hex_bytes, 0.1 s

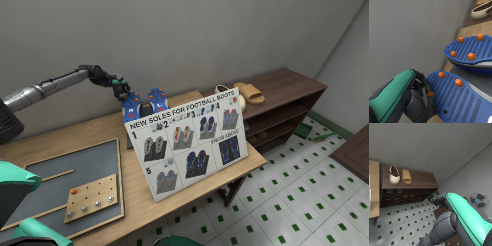R 463 4 208, 0 100 0, 34 0 94, 96, tips 15 -12 123, 21 106 124, 4 106 125, -13 107 122, -28 104 102. L -324 423 622, 0 100 1, -24 1 -97, 4, tips 17 -33 106, 19 -59 108, 6 -45 63, -10 -43 56, -22 -41 51. Base. Head 20 39. Camera 555, -3 70 71, 100 4 0

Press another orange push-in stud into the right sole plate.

8008008008008008000008008008008008008008008008008008008008008008008008017F4800800800FFF800800800800800800800800800800800800800800800800800800800800
